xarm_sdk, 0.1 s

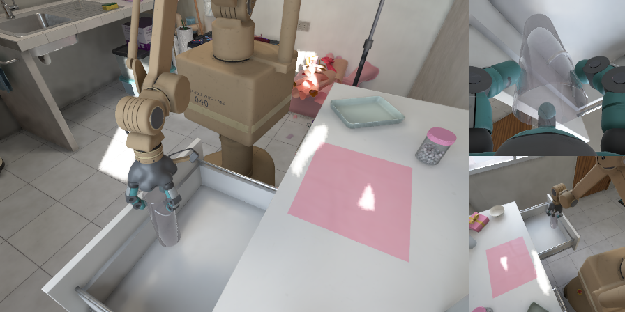R 605 200 778, 12 8 -99, 84 52 14, 60, tips 0 -39 119, 36 21 119, -35 20 119. Camera 825 593 1280, -60 -44 -67, -59 80 0
arm.set_servo_cartesian([605.4, 199.9, 777.6, 171.9, -0.3, 121.7])
arm.set_gripper_position(384)
arm.move_thumb(0.0, -39.2, 119.4)
arm.move_index(36.0, 20.8, 119.3)
arm.move_middle(-35.1, 20.2, 119.2)

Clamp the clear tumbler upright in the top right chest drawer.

arm.set_servo_cartesian([605.1, 197.4, 774.1, 172.3, 0.1, 121.7])
arm.set_gripper_position(289)
arm.move_thumb(0.0, -27.3, 115.1)
arm.move_index(21.9, 10.8, 113.3)
arm.move_middle(-21.4, 12.2, 113.2)
